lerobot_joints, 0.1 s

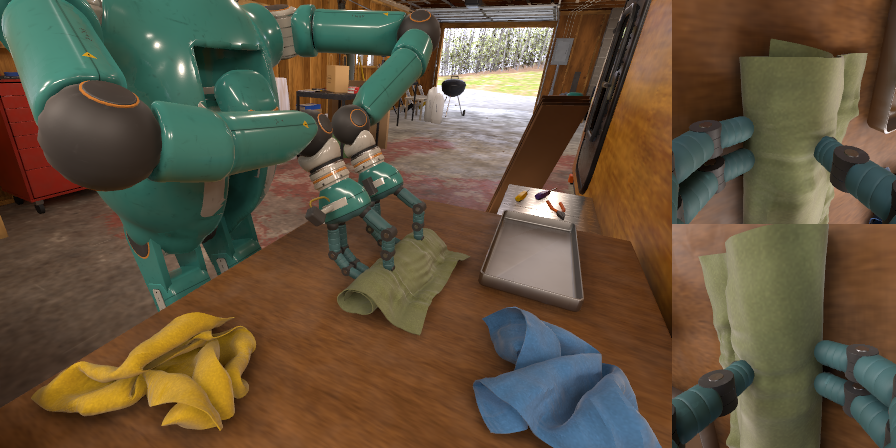R joints 69 36 -78 115 32 -88 -86, 447 -46 837, 55 0 -84, -84 -1 -55, 37, tips 0 -27 145, 12 27 146, -12 27 146. L joints 94 42 -108 119 -142 69 118, 449 84 837, 56 -1 -83, 83 1 56, 37, tips 0 27 145, 12 -27 146, -12 -27 146. Torso joints 483. Base. Camera 655 -511 1138, -47 78 -41, 85 53 3
{"right_j1.pos": 69.2, "right_j2.pos": 35.9, "right_j3.pos": -78.1, "right_j4.pos": 115.1, "right_j5.pos": 32.1, "right_j6.pos": -88.0, "right_j7.pos": -85.6, "right_grip.pos": 30, "right_thumb_x.pos": 0.0, "right_thumb_y.pos": -27.3, "right_thumb_z.pos": 144.8, "right_index_x.pos": 11.5, "right_index_y.pos": 27.3, "right_index_z.pos": 146.0, "right_middle_x.pos": -11.5, "right_middle_y.pos": 27.2, "right_middle_z.pos": 146.2, "left_j1.pos": 93.8, "left_j2.pos": 41.6, "left_j3.pos": -107.8, "left_j4.pos": 119.3, "left_j5.pos": -142.4, "left_j6.pos": 69.3, "left_j7.pos": 117.9, "left_grip.pos": 29, "left_thumb_x.pos": 0.0, "left_thumb_y.pos": 27.0, "left_thumb_z.pos": 144.8, "left_index_x.pos": 11.5, "left_index_y.pos": -27.2, "left_index_z.pos": 145.8, "left_middle_x.pos": -11.5, "left_middle_y.pos": -26.7, "left_middle_z.pos": 146.1, "t1.pos": 482.7, "forward.pos": 0.0, "left.pos": 0.0, "turn_left.pos": 0.0}

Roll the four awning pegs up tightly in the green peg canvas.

{"right_j1.pos": 70.0, "right_j2.pos": 35.9, "right_j3.pos": -76.1, "right_j4.pos": 111.3, "right_j5.pos": 38.9, "right_j6.pos": -85.8, "right_j7.pos": -89.4, "right_grip.pos": 32, "right_thumb_x.pos": 0.0, "right_thumb_y.pos": -29.4, "right_thumb_z.pos": 145.2, "right_index_x.pos": 11.5, "right_index_y.pos": 27.8, "right_index_z.pos": 146.9, "right_middle_x.pos": -11.5, "right_middle_y.pos": 28.1, "right_middle_z.pos": 146.5, "left_j1.pos": 95.0, "left_j2.pos": 42.1, "left_j3.pos": -107.0, "left_j4.pos": 115.5, "left_j5.pos": -134.2, "left_j6.pos": 64.2, "left_j7.pos": 111.8, "left_grip.pos": 32, "left_thumb_x.pos": 0.0, "left_thumb_y.pos": 29.2, "left_thumb_z.pos": 145.1, "left_index_x.pos": 11.5, "left_index_y.pos": -28.6, "left_index_z.pos": 147.1, "left_middle_x.pos": -11.5, "left_middle_y.pos": -28.4, "left_middle_z.pos": 146.8, "t1.pos": 482.6, "forward.pos": 0.0, "left.pos": 0.0, "turn_left.pos": 0.0}
